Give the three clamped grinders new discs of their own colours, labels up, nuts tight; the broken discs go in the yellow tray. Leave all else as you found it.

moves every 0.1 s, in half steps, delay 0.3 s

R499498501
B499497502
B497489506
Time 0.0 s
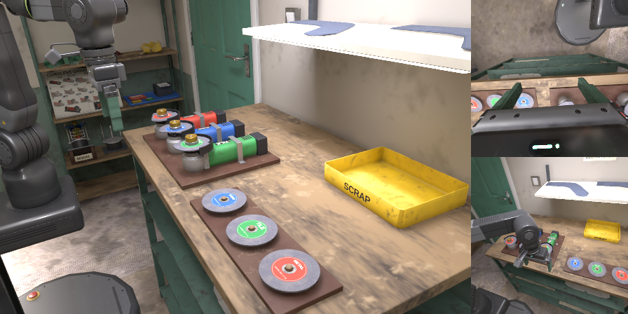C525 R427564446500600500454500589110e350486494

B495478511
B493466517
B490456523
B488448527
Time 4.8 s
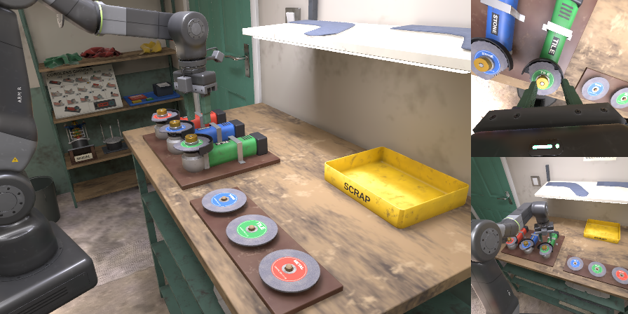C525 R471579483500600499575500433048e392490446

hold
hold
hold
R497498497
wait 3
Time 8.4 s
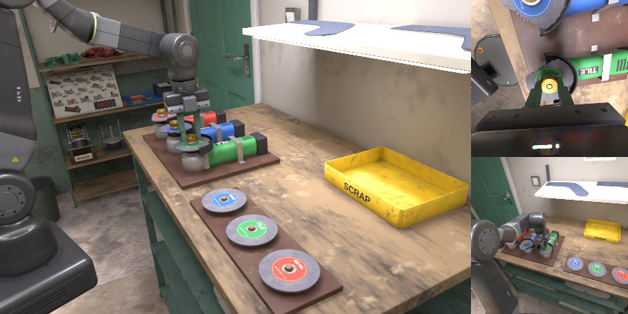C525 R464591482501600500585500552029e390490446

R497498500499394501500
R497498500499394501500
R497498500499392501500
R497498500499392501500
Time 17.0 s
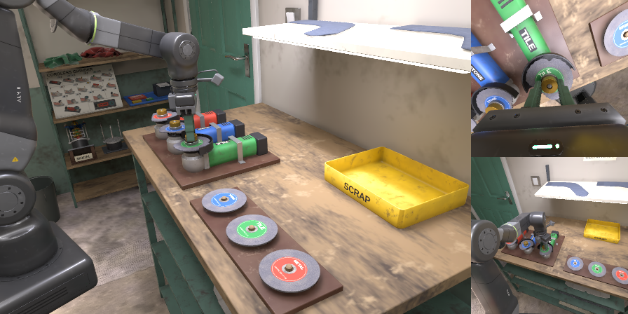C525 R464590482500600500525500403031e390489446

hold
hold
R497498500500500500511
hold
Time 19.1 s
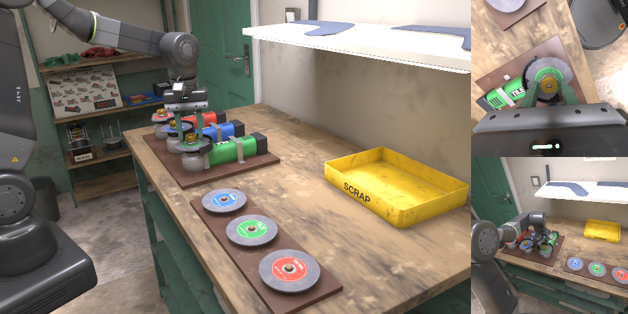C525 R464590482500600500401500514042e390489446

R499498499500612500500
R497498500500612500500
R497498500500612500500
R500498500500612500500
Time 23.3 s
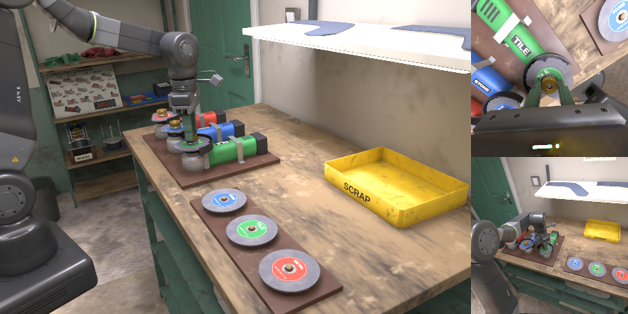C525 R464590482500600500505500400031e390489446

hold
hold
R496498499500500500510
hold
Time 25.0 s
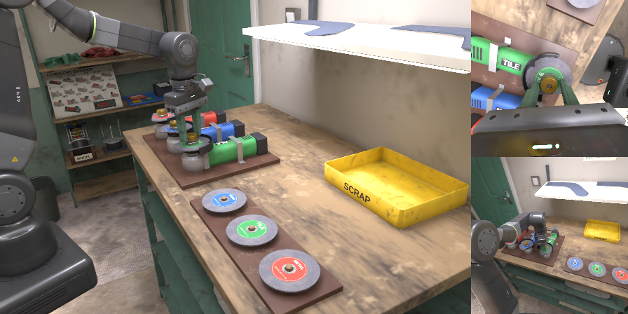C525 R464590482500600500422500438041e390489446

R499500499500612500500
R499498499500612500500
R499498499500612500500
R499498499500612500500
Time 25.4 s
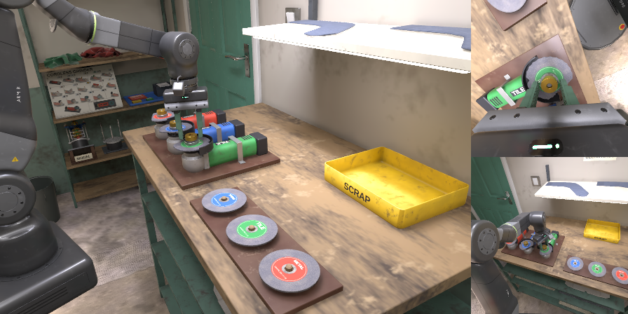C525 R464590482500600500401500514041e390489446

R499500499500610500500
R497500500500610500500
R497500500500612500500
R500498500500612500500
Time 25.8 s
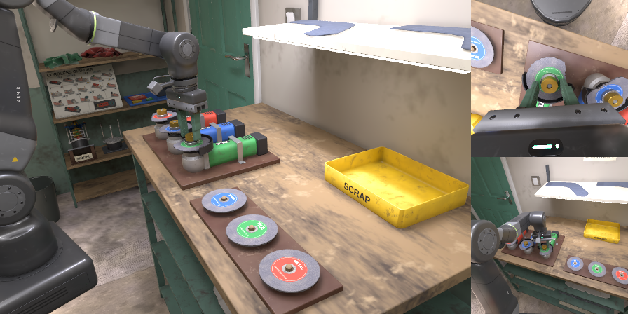C525 R464590482500600500443500582041e390489446

R500498500500612500500
R499498499500612500500
R497500500500610500500
R499500499500586500460
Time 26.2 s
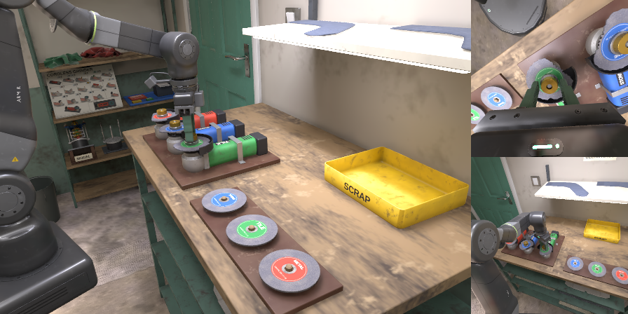C525 R464590482500600500521500598041e390490446

R499500499500544500500
R499498499
hold
hold
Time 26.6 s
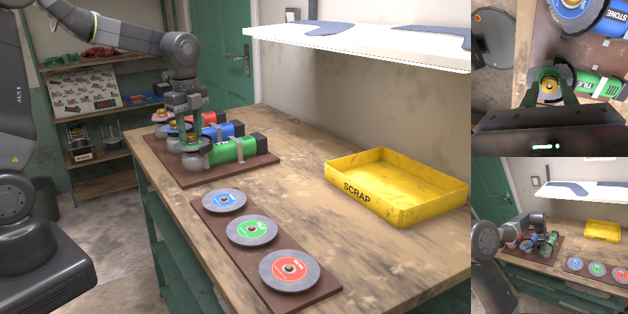C525 R464590482499600500578501562041e390490446

hold
R497498500501476499500
R499498499501432499500
R499498499500400500500
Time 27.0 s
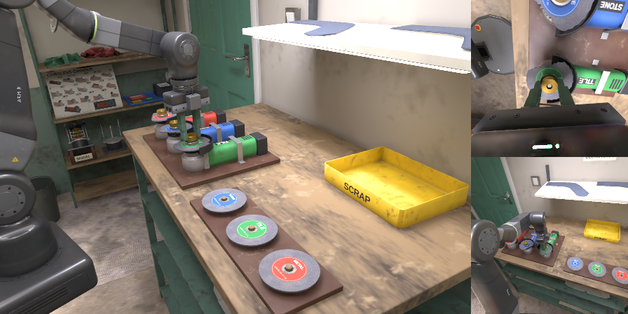C525 R464590482499600500579501561031e390490446

R499498499500390500500
R499498499500388500500
R497498500500388500500
R497498500500388500500
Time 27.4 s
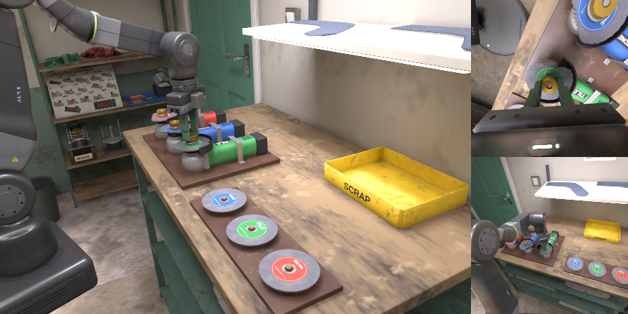C525 R464590482500600500529500596031e390489446

R497498500500388500500
R497498500500388500500
R497498500500388500500
R497498500500390500500
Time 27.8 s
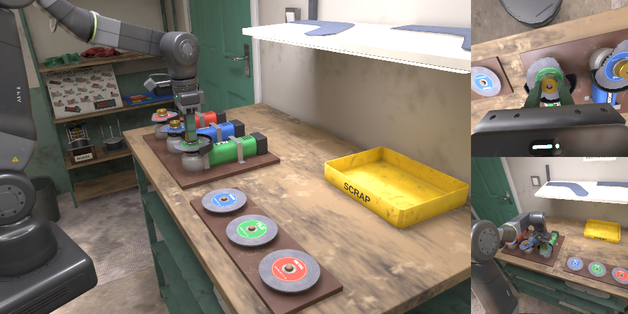C525 R464590482500600500449500586031e390489446

R497498500501390501500
R497498500501388501500
R497498500500388500500
R497498500500388500500
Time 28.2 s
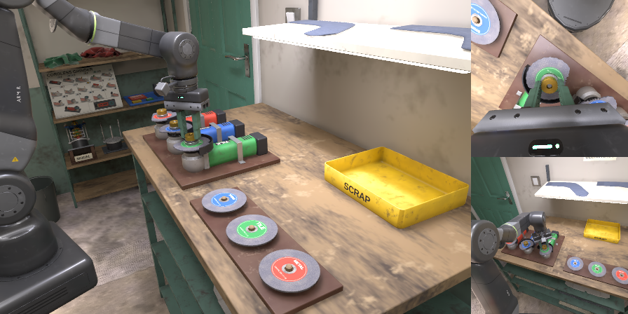C525 R464590482500600500403500522031e390489446

R497498500500388500500
R497498500500388500500
R497498500500388500500
R497498500500388500500
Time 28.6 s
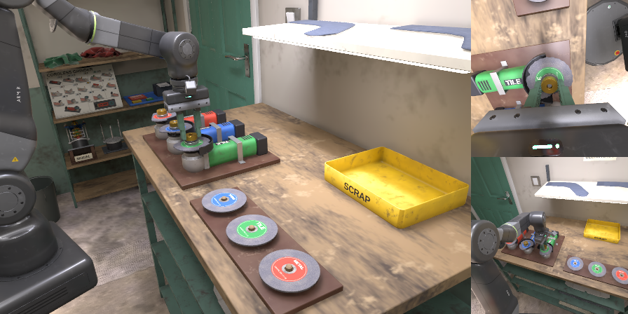C525 R464590482500600500417500444031e390489446

R497496500500390500500
R497494500499390501500
R497492500499388501500
R497492500500412500500
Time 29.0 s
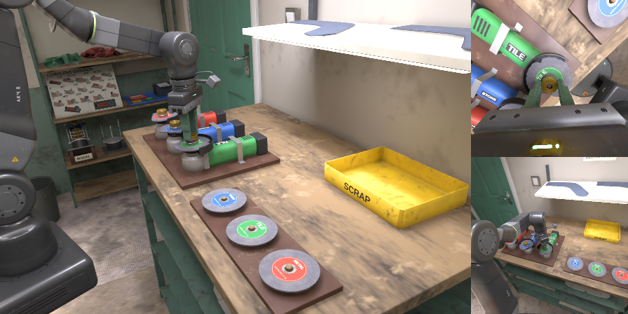C525 R464590482501600500484500401031e390489446

R499496499501456501500
hold
R499498499500500500500
hold
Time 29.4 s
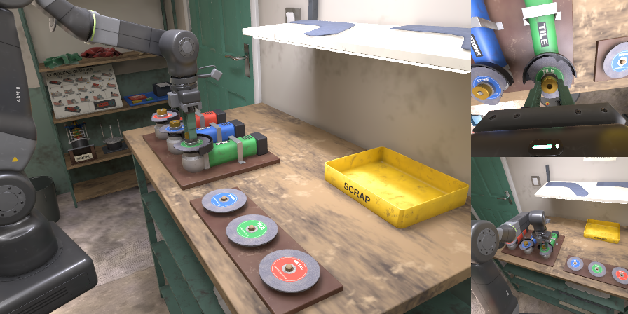C525 R464589482500600500543500410031e390489446

R499490499
R499476499
R510472495500514500500
R528478488500536500500
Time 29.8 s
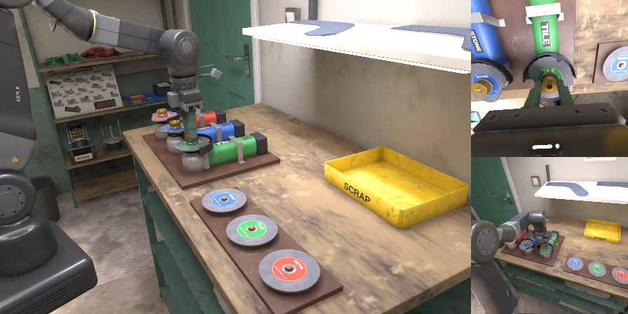C525 R464588482500600500543500410031e389489446

R553492478500562500500
R571500471500584500500
R581504466500596500500
R584504466499600499500
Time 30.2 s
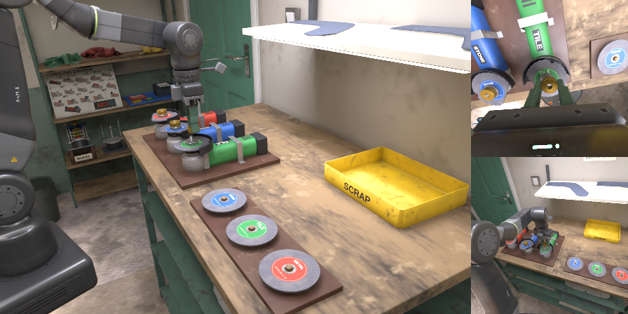C525 R470584480500600500519500402031e392490446

R584506466499602499500
R584506466501602499500
R575516469501592499500
R559532475499574499500
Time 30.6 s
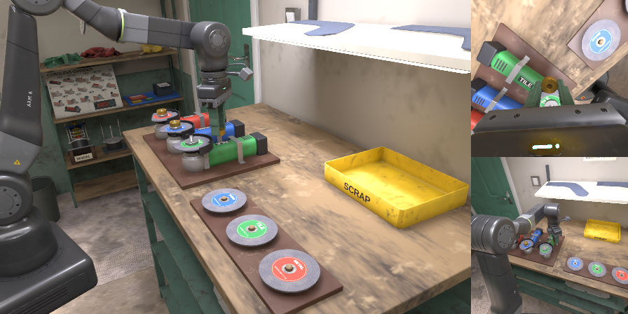C525 R488585473499600500449499414031e405495448

R538558483499550499500
R515586492499524499500
R503602497
R497602500
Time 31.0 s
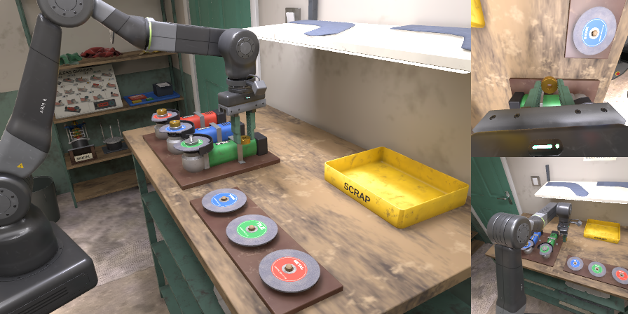C525 R502593468500600500412500453031e417501449

R496580499
R497552500501500499500
R497526500501500499516
hold
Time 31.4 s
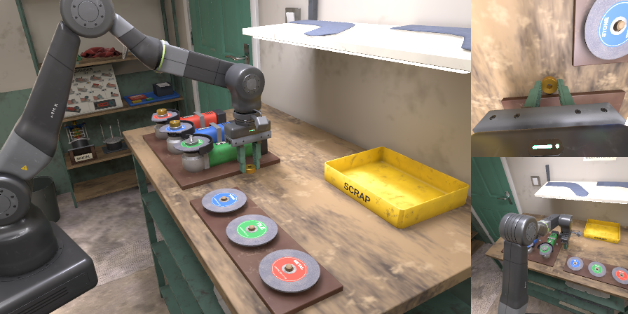C525 R502613467500600500410500456031e425506452

hold
hold
hold
hold
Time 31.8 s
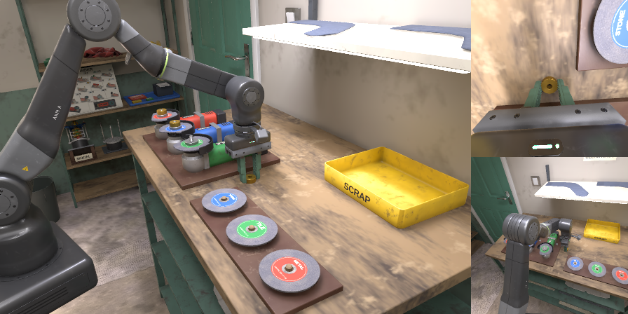C525 R502617467500600500410500456043e426507453

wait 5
R499498501
hold
R497498500
hold
R497496500
R497482500
R497460500
R497428500
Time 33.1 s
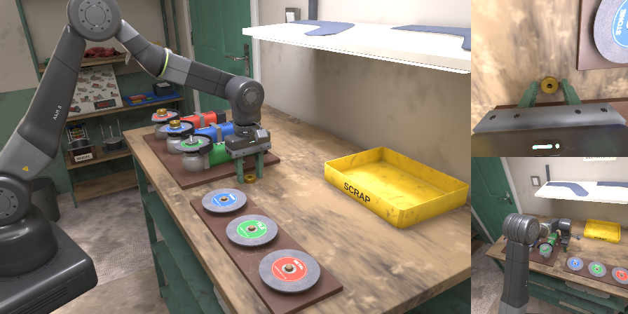C525 R502617468500600500410500456047e426507453

R497404500
R497392500500502500500
R493396502500506500504
R476418508500524500500
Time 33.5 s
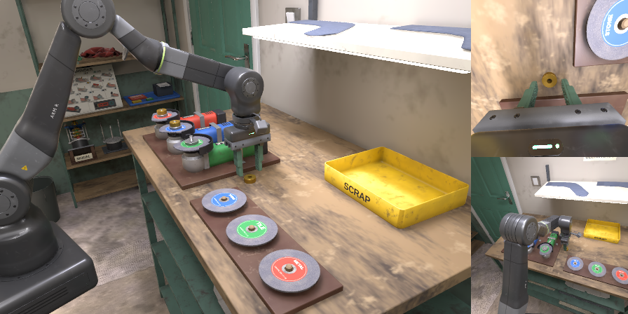C525 R502606468500600500410500456047e420503450

R458444516500546500500
R439470525500570500500
R426486530500584503500
R420492530501590501500
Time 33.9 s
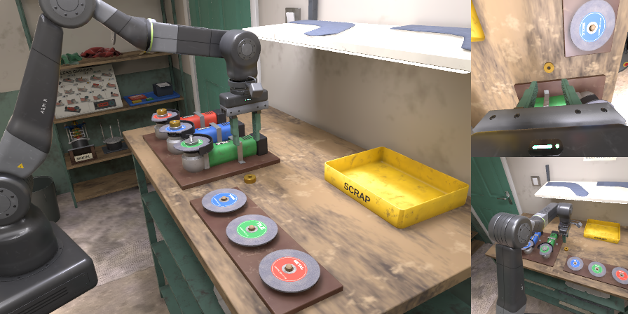C525 R499587469501600500405501467048e412498448

R420494530500592500500
R420494530500592500500
R423496530500590500500
R427500528501584501500
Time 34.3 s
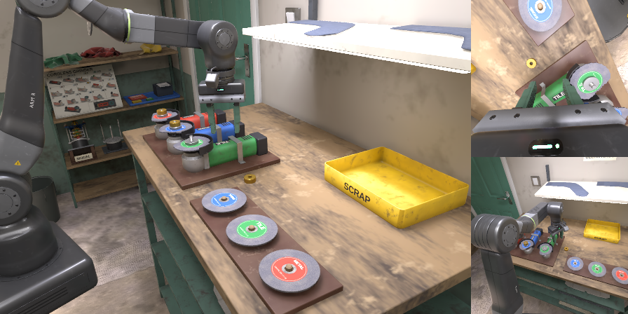C525 R484584475500600500404500528051e400492447

R434506524501574501500
R457524514501550501500
R479542508500526500500
R492544503
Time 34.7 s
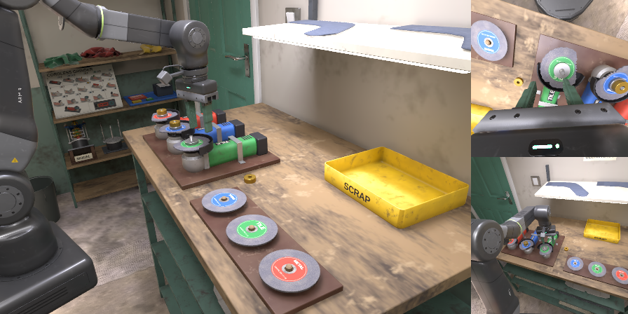C525 R468584481500600500439500579051e389489445

R497532500500502500460
R499514499501500501460
R499504499501500501460
R499500499500500500460
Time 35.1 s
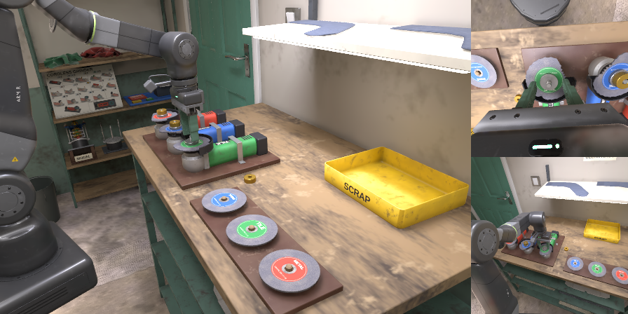C525 R464591483500600500454500589051e390490446

hold
hold
hold
hold
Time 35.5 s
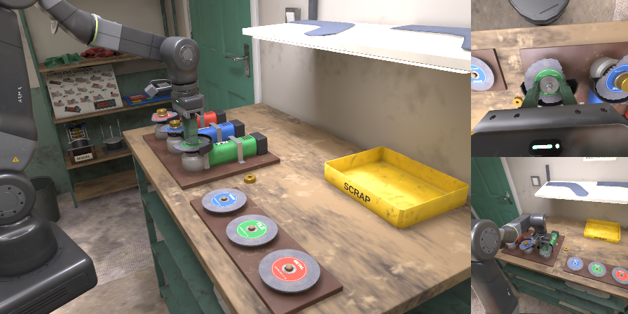C525 R464593482500600500454500589037e391490447

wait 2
R500484500
R500468500
R500458500500502500500
R506458497500510500500
R526476489500534500500
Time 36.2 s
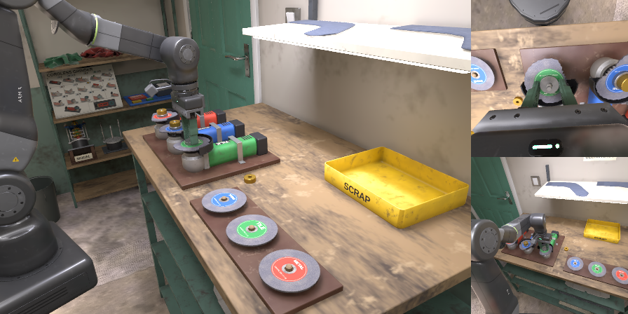C525 R464591482500600500454500589037e390489446

R549498480500560500500
R570516472500582500500
R579522467500596500500
R585524464500604500500
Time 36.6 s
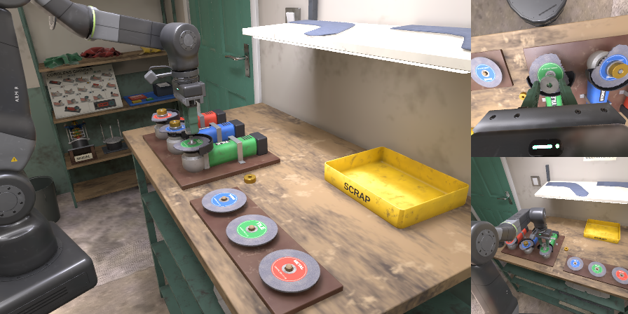C525 R468585481500600500470500595037e392490446

R585524464499606499500
R584524466499604499500
R578522469500596497500
R560516474500576497500
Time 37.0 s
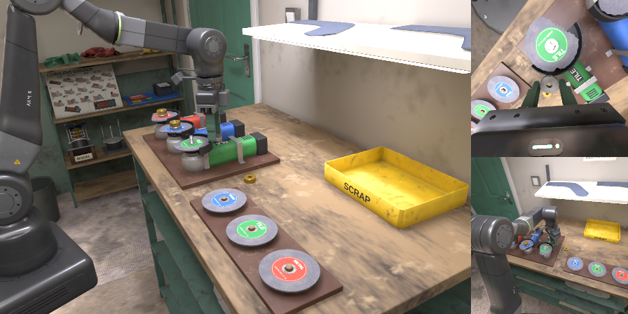C525 R485590474499600500540500592037e406496449

R539510482500552497500
R518504492500526500500
R504500498500510500500
hold
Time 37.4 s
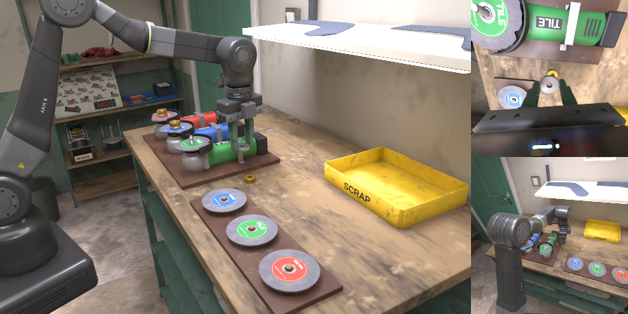C525 R500594468500600500586500551037e417501449

hold
hold
hold
R497518500
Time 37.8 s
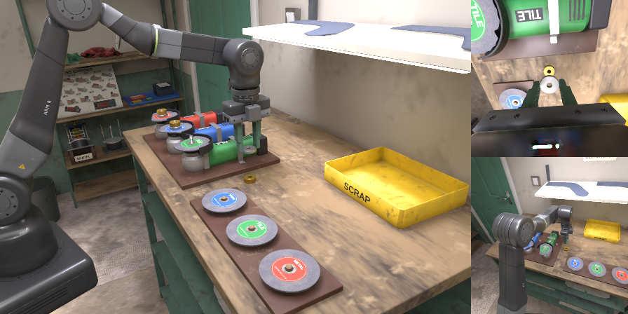C525 R502595468500600500590500544037e418502449

R496540499
R497568497
R499582499
R497570500
R497542500500500500510
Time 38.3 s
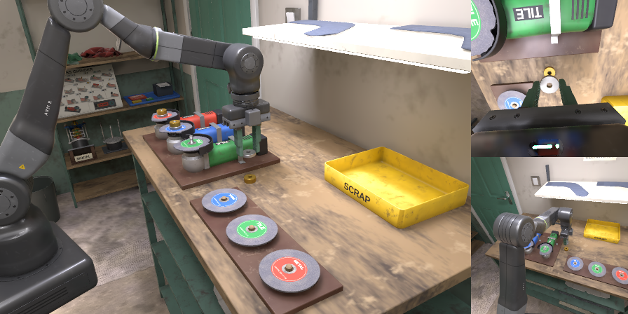C525 R502601468500600500590500544037e421503450

R497516500
hold
hold
hold
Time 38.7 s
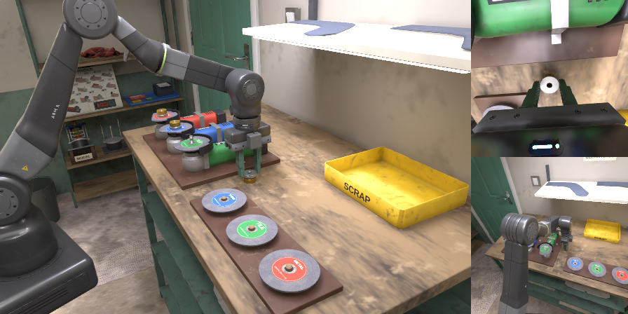C525 R502613468500600500590500544037e425506452

R499498499
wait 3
R497480500
R497458500
R497424500
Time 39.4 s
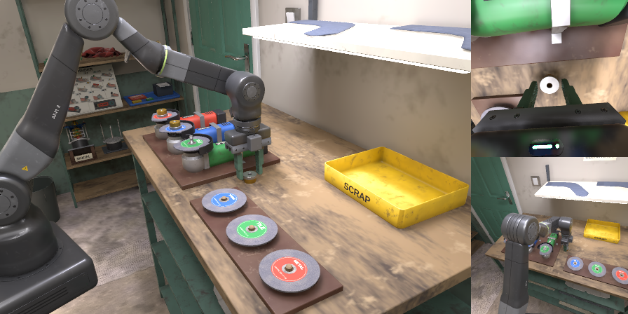C525 R502614468500600500590500544047e425507452

R496398502
R488390508500504500500
R475400521500510500500
R452426543500522500500
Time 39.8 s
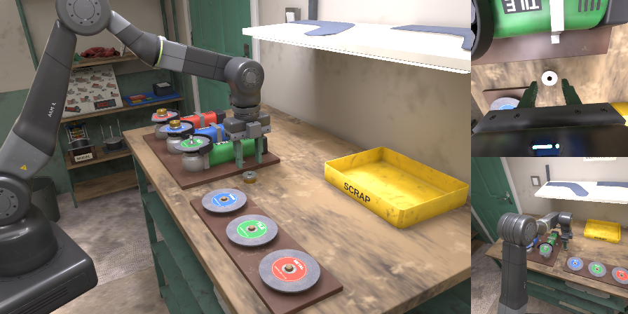C525 R502600468500600500590500544047e419502450

R429452562500532500500
R414474575500538500500
R407486580500542500500
R404490583500544500500
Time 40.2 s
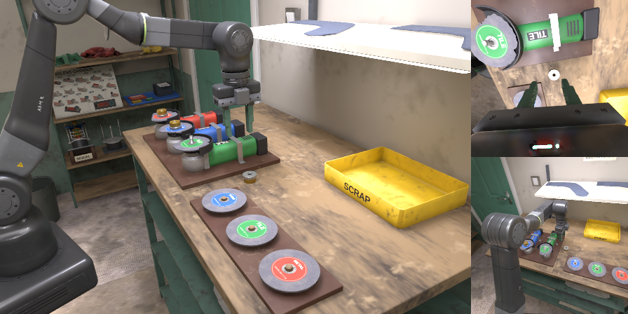C525 R493583476500600500595500530047e408497450

R403490581500544500500
R404490583500544500500
R404490583501544501500
R408490578501542501500
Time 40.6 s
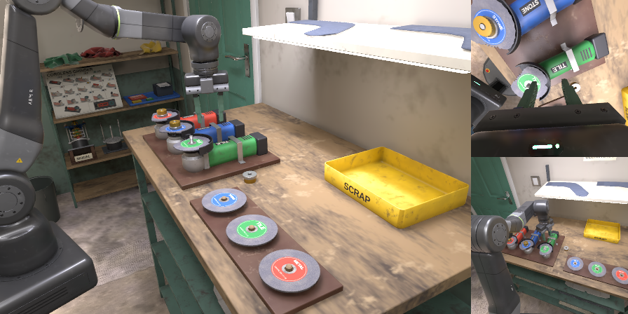C525 R473581493500600500600500499047e395492452

R415490571501538501500
R435494555500530500500
R459496535500520500500
R481496515501510501500
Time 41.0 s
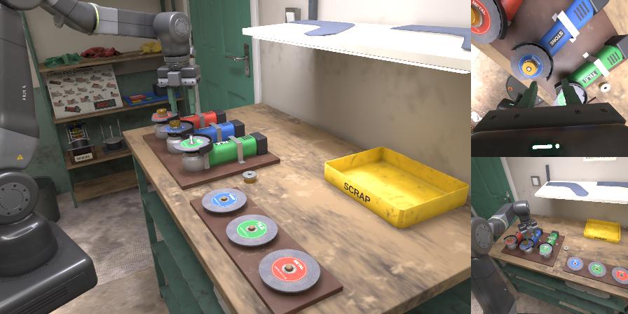C525 R453579510500600500595500469047e387490454

hold
R499498499
R499500499
hold
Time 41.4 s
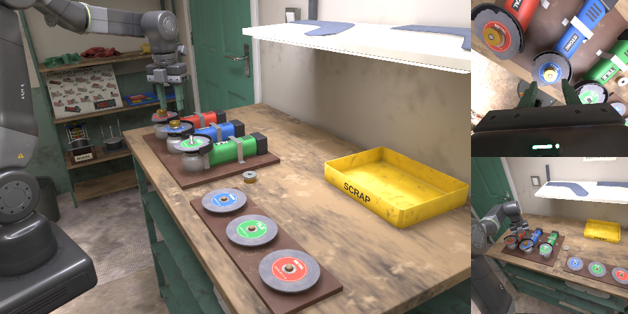C525 R448579515500600500592500460047e385490454

hold
R500500497
hold
R500500497
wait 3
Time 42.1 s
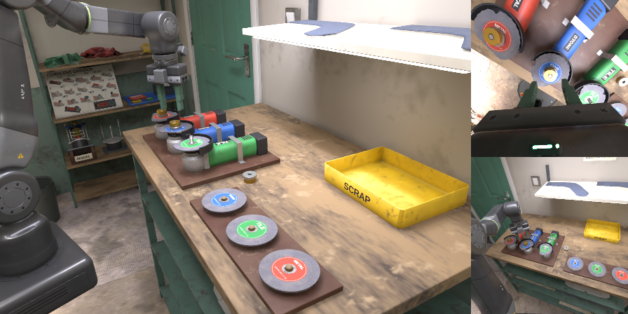C525 R448579515500600500592500460047e385490454

R499512499
R499526499
R500538500
R501542499
R501536499
R501526499
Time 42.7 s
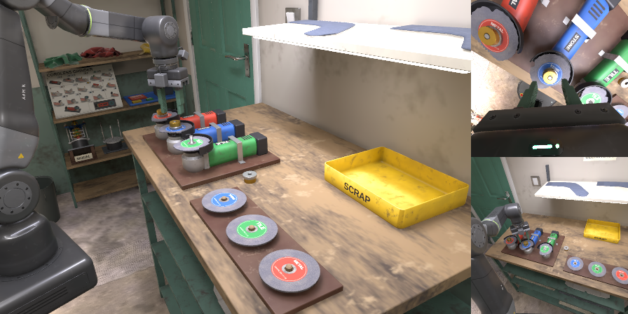C525 R448584515500600500592500460047e386491456

R499516499
R499510499
hold
hold
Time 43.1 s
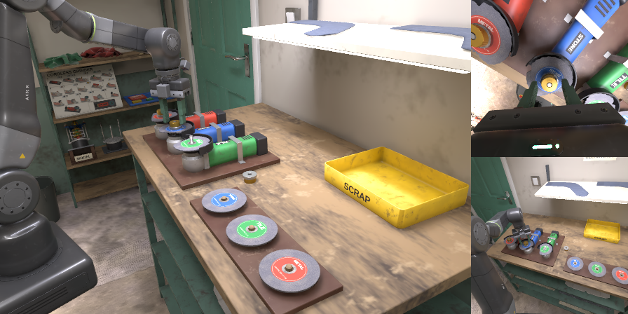C525 R448590515500600500592500460047e387492458

R499498499500500500460
R499498499500500500460
R499498499500500500460
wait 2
R499498499501500499469
R499498499501492499500
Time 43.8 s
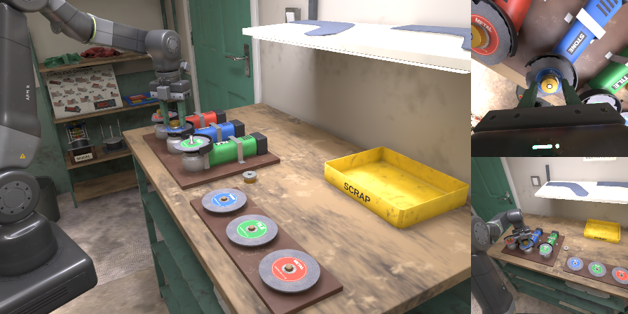C525 R448591515500600500592500460041e387492458

R499498499500454500500
R499498499500412500500
R499498499500390500500
R499498499500386500500
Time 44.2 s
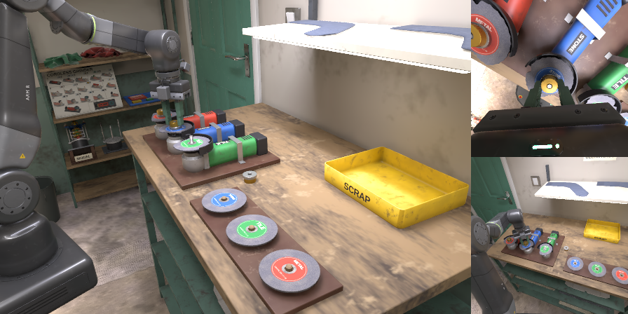C525 R448591515500600500594500466031e387492458

R499498499500386500500
R499498499500386500500
R499498499500386500500
R499498499500386500500
